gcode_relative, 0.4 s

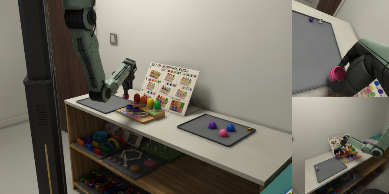R 353 489 847, 1 1 -100, 10 99 1, 23, tips 20 25 149, 20 83 150, 8 52 81, -13 48 72. Camera 45 -1455 1468, 21 93 -31, 97 -23 -1

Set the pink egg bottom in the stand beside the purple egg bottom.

G91 G1 X4.1 Y-85.3 Z13.1 A0.0 B0.0 C0.0 S8.3
M100 (middle) 0.0 0.5 -2.2
M100 (ring) 0.0 1.4 -3.5
